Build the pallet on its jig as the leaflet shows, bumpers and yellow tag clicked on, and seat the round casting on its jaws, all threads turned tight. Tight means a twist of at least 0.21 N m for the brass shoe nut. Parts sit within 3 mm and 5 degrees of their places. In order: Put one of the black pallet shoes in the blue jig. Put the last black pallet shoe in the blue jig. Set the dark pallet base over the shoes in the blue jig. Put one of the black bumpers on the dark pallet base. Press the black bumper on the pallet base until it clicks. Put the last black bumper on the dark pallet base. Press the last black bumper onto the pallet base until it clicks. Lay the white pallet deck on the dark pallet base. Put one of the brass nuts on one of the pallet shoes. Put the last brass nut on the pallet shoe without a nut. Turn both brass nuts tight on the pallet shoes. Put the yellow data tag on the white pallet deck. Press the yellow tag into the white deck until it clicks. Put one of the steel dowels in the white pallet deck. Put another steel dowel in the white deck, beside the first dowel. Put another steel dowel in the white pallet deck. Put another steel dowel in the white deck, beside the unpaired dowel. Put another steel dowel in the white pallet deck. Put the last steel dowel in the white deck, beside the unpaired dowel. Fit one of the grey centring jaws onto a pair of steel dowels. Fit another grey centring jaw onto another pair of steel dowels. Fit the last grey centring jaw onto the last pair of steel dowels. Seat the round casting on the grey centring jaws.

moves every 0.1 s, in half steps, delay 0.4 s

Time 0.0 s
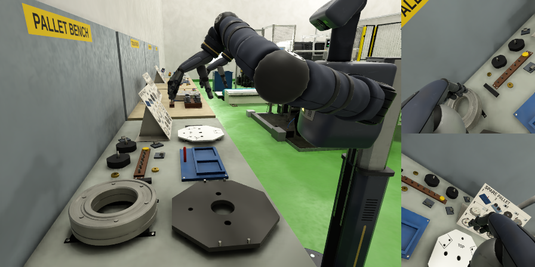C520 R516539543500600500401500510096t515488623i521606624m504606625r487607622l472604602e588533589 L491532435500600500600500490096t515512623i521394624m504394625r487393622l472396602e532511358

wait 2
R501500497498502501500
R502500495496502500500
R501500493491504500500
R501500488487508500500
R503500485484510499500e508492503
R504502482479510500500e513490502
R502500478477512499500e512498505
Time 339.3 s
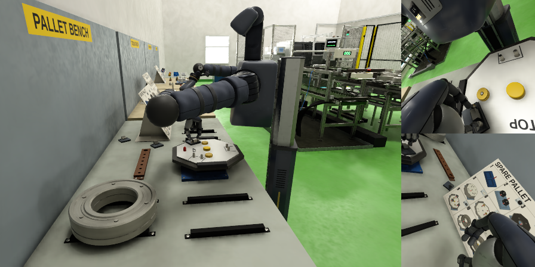C520 R481573618500600500424500435022t515528624i524565625m507565625r490540566l479539560e573533656 L491592507501600503418503443017t515475624i515431625m507456567r490459559l479461553e470540416

Lr500500502
Ll500500502
hold
L500494500
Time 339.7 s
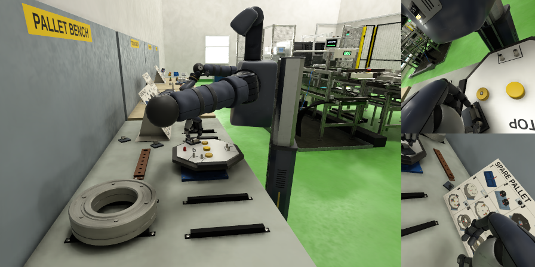C520 R481573618500600500424500435022t515528624i524565625m507565625r490540566l479539560e573533656 L491593507501600503418503443019t515476624i515429625m507457573r490460564l479461557e470540416

L502484499l500500501
L496470502t500504500i500496500
L486456507504498503500
L464456521505494506500
L437470535508490511500
L420486546512488519500
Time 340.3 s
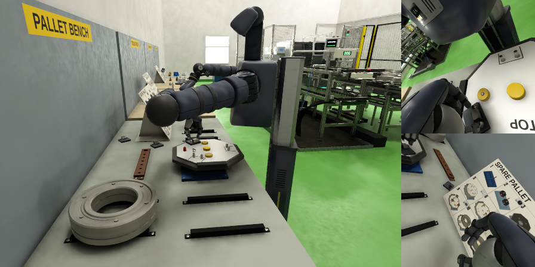C520 R480573618500600500424500435022t515528624i524565625m507565625r490540566l479539560e573533656 L491591507501600503418503443017t515476624i515430625m507457574r490460566l479461559e470539416

L412500551517484523500e488496520
L412508551519482524500e490500516
L412512551522480525500e493510513
L412514551523480526500e493514513
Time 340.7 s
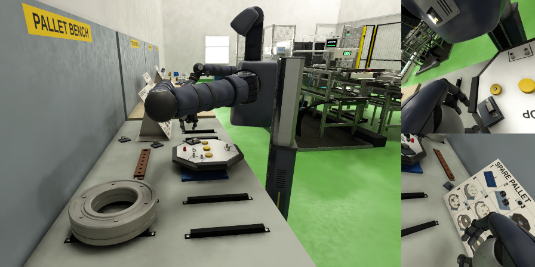C520 R481573618500600500424500435022t515528624i524565625m507565625r490540566l479539560e573533656 L483583511496600507420501440023t515480624i515427625m507457574r490460566l479461559e469536418

L412514551525482525500e492514515
L412518551523484522500
L410520552522486520500
L410518552518488518500
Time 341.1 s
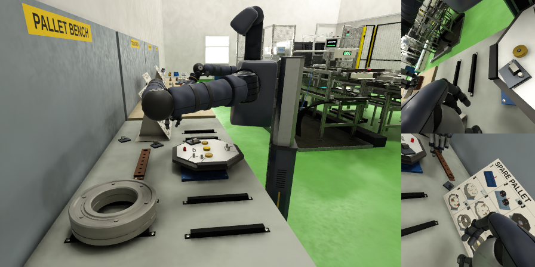C520 R481573618500600500424500435022t515528624i524565625m507565625r490540566l479539560e573533656 L463583523477596518429497429023t515480624i515426625m507457574r490460566l479461559e466537422

L410518552513492511500
L408520553508496507500e478520561
L408520553e477516573
L409520555e479516581
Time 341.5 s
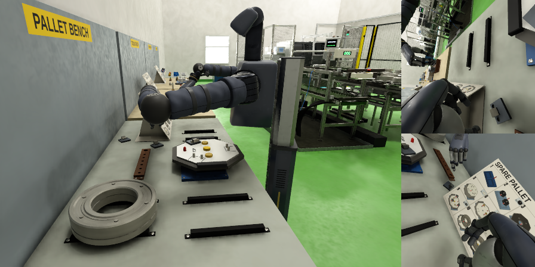C520 R481573618500600500424500435022t515528624i524565625m507565625r490540566l479539560e573534656 L442587535459586530439498421023t515480624i515426625m507457574r490460566l479461559e464541427

L409520555501498502500
L410520552
L415518549
L429518542
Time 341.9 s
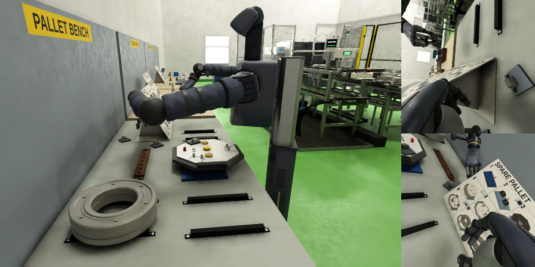C520 R480573618500600500424500435022t515528624i524565625m507565625r490540566l479539560e573533656 L421590546454582533442500418023t515480624i515426625m507457574r490460566l479461559e459546440

L445514533
L464508521
L482504509
L494502501
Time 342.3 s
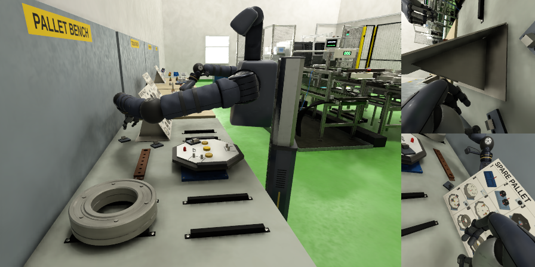C520 R480573618500600500424500435022t515528624i524565625m507565625r490540566l479539560e573533656 L401594557453582533443501418023t515480624i515426625m507457574r490460566l479461559e456550461

hold
L500500500
hold
hold
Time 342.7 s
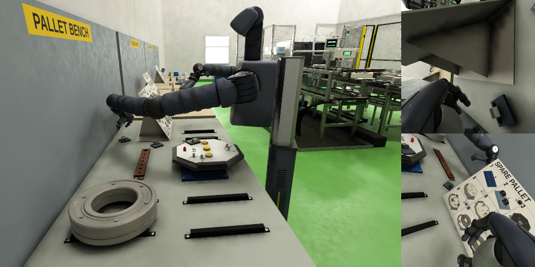C520 R481573618500600500424500435022t515528624i524565625m507565625r490540566l479539560e573533656 L393596562453582533443500418023t515480624i515426625m507457574r490460566l479461559e456550475

L500508500
L500518500
L500530500
L500540500
L500546500
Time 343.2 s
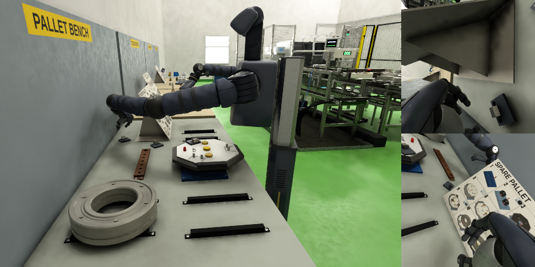C520 R481573618500600500424500435022t515528624i524565625m507565625r490540566l479539560e573533656 L393597562453582533443500418023t515480624i515426625m507457574r490460566l479461559e456550475

L500542500
L499532498
L499522498498500501500
L500510500
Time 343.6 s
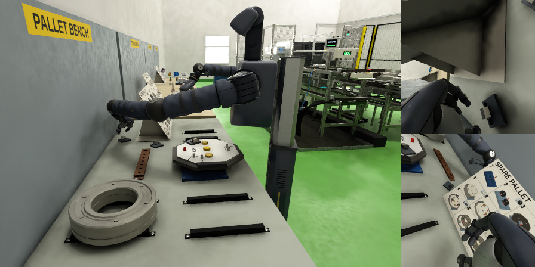C520 R481573618500600500424500435022t515528624i524565625m507565625r490540566l479539560e573533656 L393604562453582533443500418023t515480624i515426625m507457574r490460566l479461559e457553477

hold
hold
L500500500t500494500i500505500
hold
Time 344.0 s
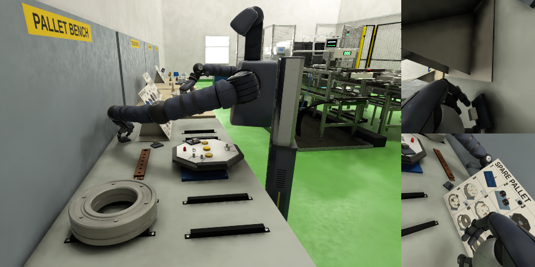C520 R480573618500600500424500435022t515528624i524565625m507565625r490540566l479539560e573533656 L392610562453582533443500418023t515480624i515426625m507457574r490460566l479461559e459557480

Li500505500
Lt500496500i500505500
Lt500496500i500505500
Li500505500
Lt500496500i500505500
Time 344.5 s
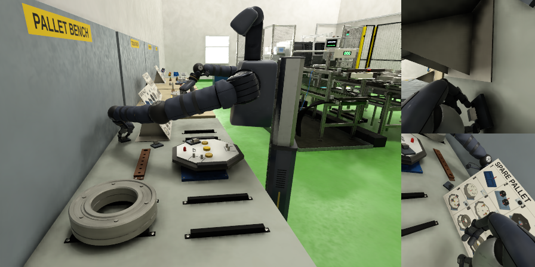C520 R480573618500600500424500435022t515528624i524565625m507565625r490540566l479539560e573533656 L392611562453582532443499418017t515475624i515430625m507457574r490460566l479461559e459557480

Lt500496500i500505500
Lt500499500i500501500
Lt501485495i502517494m500500499r500500499l500500499
Lt503469487i506532485m500500497r500500497l501500497
Lt505458477i509541475
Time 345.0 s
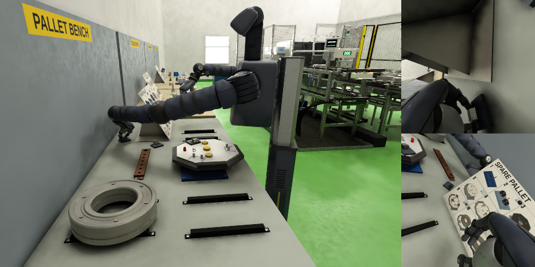C520 R481573618500600500424500435022t515528624i524565625m507565625r490540566l479539560e573533656 L392611562453582532443499418010t515471624i515436626m507457574r490460566l479461559e459557480

Lm500500497r500500497l501499497
Lt505459478i509541475m500500497r500500497l501499497
Lm500500497
Lm500500497r500500497l500500498
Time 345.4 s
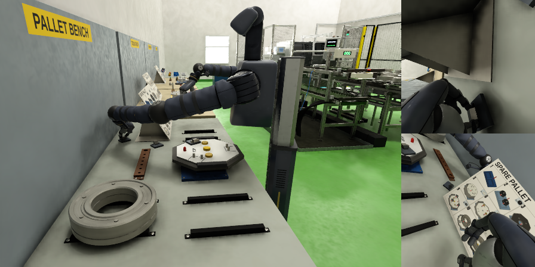C520 R480573618500600500424500435022t515528624i524565625m507565625r490540566l479539560e573533656 L392611562453582532443499418006t516468624i515438625m507457573r490460565l479461558e459557480

Lm500500497r500500497l500500498
L502496499e497492495
L504486498m500500497r499499498l500499498
L509472491500504500500
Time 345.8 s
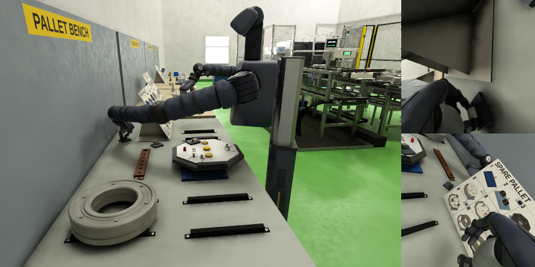C520 R480573618500600500424500435022t515528624i524565625m507565625r490540566l479539560e573533656 L392611562453582532443499418004t516466623i515438625m507457568r491460560l480460554e459557480

L522456477499508498500
L539448459496510497500t504461479i509542474m500499498r500499499l500499499
L556452443496516497500
L567458433495520496500e496478403
